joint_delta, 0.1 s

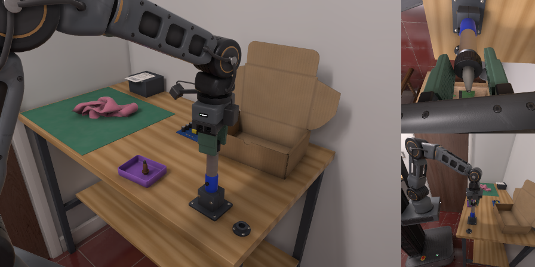R joints 28 17 98 0 65 67, 456 -210 177, 0 0 -100, 100 -10 0, 41. Torso joints 424. Camera -78 -387 510, 82 31 -48, 36 -93 1

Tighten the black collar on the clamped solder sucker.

R498500500495500199500
